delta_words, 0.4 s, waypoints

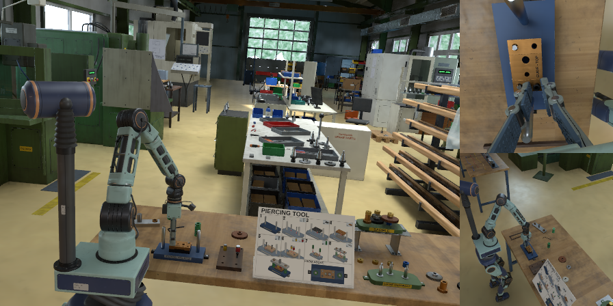R -195 826 1698, 0 100 0, 14 0 -99, 19. Base. Camera 906, 2 23 97, 100 -8 0

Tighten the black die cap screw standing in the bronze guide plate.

R right 0 ccw 51 B500500500
